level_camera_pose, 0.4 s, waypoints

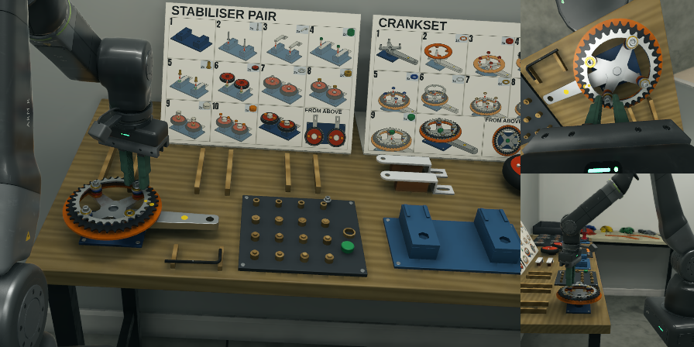R -184 655 902, 0 100 0, -94 0 33, 19. Base. Camera 737, 3 57 82, 100 -5 0
R454664476500600500406500533019 B500500500

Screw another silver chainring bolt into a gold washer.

R454664476500600500406500533000
